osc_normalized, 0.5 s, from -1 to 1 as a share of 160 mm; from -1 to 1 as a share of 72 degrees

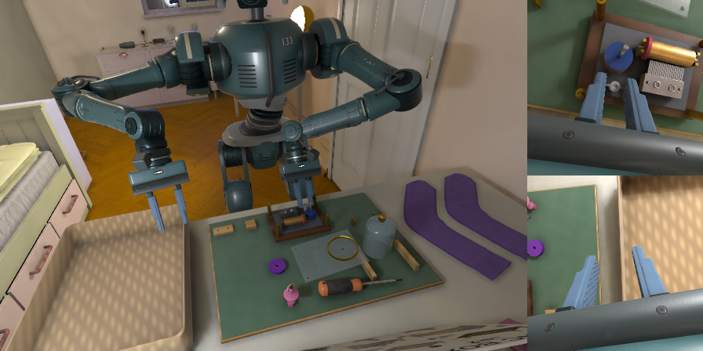R 490 -310 183, 49 8 -87, 16 -99 0, 39. L 360 35 51, 52 0 -85, 1 -100 0, 21. Base. Camera 993 -201 590, -82 15 -55, 23 97 -7

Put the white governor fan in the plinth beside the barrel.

[0.005, 0.041, -0.001, 0.001, 0.001, 0.006, -0.43, -0.001, -0.002, 0.041, 0.000, 0.000, 0.000, 0.34, 0.000, 0.000, 0.000]
